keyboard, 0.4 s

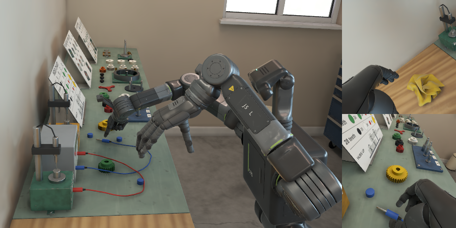R -220 757 1565, -40 91 5, 13 0 99, 15, tips 15 26 124, 15 68 125, 6 43 74, -10 40 66, -22 39 60. L 22 433 829, 0 100 0, 99 0 15, 96, tips 15 12 123, 21 -106 124, 4 -106 125, -13 -107 122, -28 -104 102. Base. Camera 1663, 3 38 92, 100 -8 0

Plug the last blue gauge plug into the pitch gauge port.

R> a3 f29 w8 e3
